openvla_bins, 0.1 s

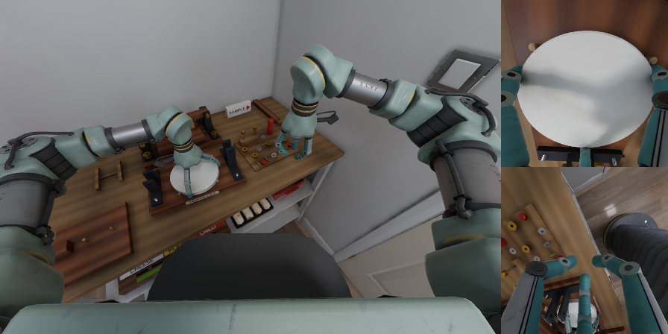R 133 -52 534, 2 60 80, -42 73 -54, 28, tips 0 -22 146, 19 11 147, -19 11 146. L -210 29 644, -1 63 77, -87 -39 31, 142, tips 0 96 138, 80 -45 139, -81 -45 139. Base. Camera 552, 0 -64 -77

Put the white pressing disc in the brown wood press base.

128 128 128 128 128 128 49 128 128 128 128 128 128 128 128 128 129 132 124 128 127 124 255 128 128 128 128 128 128 128 128 128 128 128 128
